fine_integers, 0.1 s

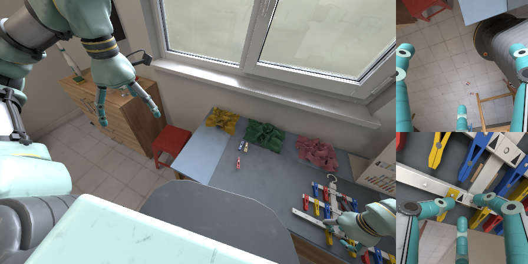R 279 -485 38, -4 -16 -99, -24 -96 16, 35, tips 0 -21 142, 24 14 146, -24 14 146. L 338 303 418, 0 -1 -100, 0 -100 1, 142, tips 0 82 147, 71 -41 147, -71 -41 147. Base. Camera 96 27 675, 62 18 -76, 28 -96 0
27877,-48517,3839,29609,-3587,-245,3453,0,-2051,14219,2394,1381,14642,-2386,1397,14645,33822,30346,41810,31362,1,1,14210,0,8201,14657,7109,-4105,14653,-7109,-4104,14653,0,0,0

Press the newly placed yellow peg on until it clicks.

27616,-49065,2675,29455,-3617,-398,4233,0,-3252,14821,2371,1389,14667,-2334,1417,14635,33942,30051,41869,31386,-1,-12,14210,0,8201,14656,7110,-4105,14652,-7109,-4104,14653,3,-18,-3
